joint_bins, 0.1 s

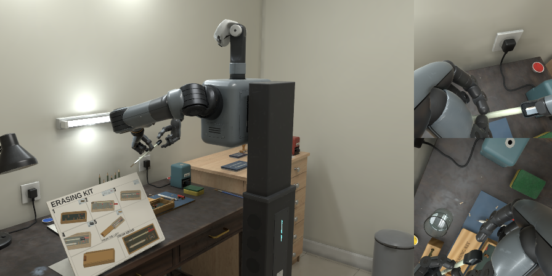R joints 34 33 -20 99 66 -99 140, 602 -110 288, 11 88 -46, -11 -45 -89, 25, tips 17 18 123, 26 75 125, 6 44 73, -13 40 66. L joints 63 39 -69 90 71 -52 82, 617 -42 246, -34 -58 -74, -90 -3 43, 0, tips 17 -37 108, 24 -51 110, 6 -45 63, -14 -43 56. Torso joints 754. Base. Camera -901 1300 696, 64 -75 -19, -76 -65 0

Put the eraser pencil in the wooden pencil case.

129 128 127 127 127 129 124 67 128 128 128 128 128 128 128 128 128 128 128 128 128 128 128 128 128 128 128 0 128 128 128 128 128 128 128 128 128 128 128 128 128 128 128 128
